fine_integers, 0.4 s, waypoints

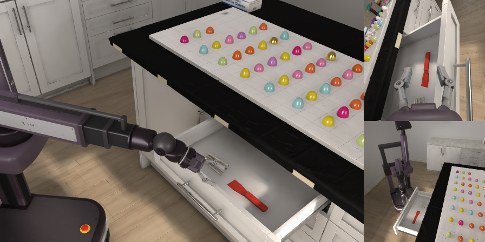R 799 -147 919, 87 -14 -46, -43 -67 -61, 46. Camera 771 -964 1785, -8 78 -62, 99 11 0
79915,-14737,91935,-22038,10836,-14210,4619

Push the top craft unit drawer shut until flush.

71606,-17628,89737,-20646,11190,-9080,4620
